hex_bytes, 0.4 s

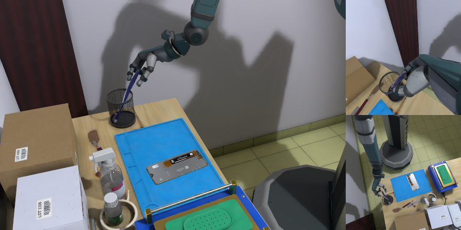R -137 581 930, -54 63 -55, -62 14 77, 25, tips 15 19 125, 15 74 125, 6 44 74. Camera 720, -2 61 79, 100 3 0

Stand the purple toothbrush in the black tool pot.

7C4732469782819860BCF800800800800800800800800800
